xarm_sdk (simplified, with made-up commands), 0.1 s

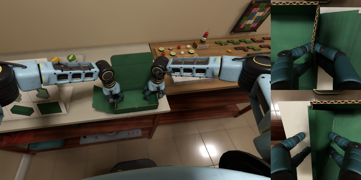R 473 -161 40, 0 0 -100, -1 100 0, 48, tips 19 -30 131, 19 34 131, -19 35 132, -19 -18 131. L 479 56 41, 0 -8 -100, -1 100 -8, 0, tips 18 1 128, 19 -12 128, -19 -6 127, -19 6 127. Base. Head -7 55. Camera 124 -10 605, 57 -7 -82, -13 -99 0
right.set_servo_cartesian([472.6, -160.8, 40.0, 180.0, -0.2, -179.7])
right.set_gripper_position(364)
right.move_thumb(18.7, -29.6, 131.3)
right.move_index(18.6, 34.4, 131.3)
right.move_middle(-18.6, 34.6, 131.5)
right.move_ring(-18.6, -18.3, 131.1)
left.set_servo_cartesian([479.1, 55.8, 40.8, -175.6, 0.1, -179.2])
left.set_gripper_position(0)
left.move_thumb(18.4, 0.9, 127.5)
left.move_index(18.6, -12.0, 128.4)
left.move_middle(-18.6, -6.2, 127.1)
left.move_ring(-18.6, 6.3, 126.6)
base.move(0.0, 0.0, 0.0)
head.move(-7.4, 54.5)

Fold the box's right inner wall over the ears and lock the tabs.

right.set_servo_cartesian([473.0, -165.7, 34.9, 180.1, -0.4, -179.7])
right.set_gripper_position(351)
right.move_thumb(18.8, -29.5, 130.8)
right.move_index(18.6, 32.5, 131.0)
right.move_middle(-18.6, 33.9, 131.1)
right.move_ring(-18.6, -13.3, 131.1)
left.set_servo_cartesian([480.1, 57.4, 35.2, -175.8, -0.2, -179.3])
left.move_thumb(19.0, -15.1, 118.1)
left.move_index(17.6, 15.2, 113.2)
left.move_middle(-19.6, 20.8, 108.1)
left.move_ring(-19.6, -19.6, 108.7)
base.move(0.1, -0.1, 0.0)
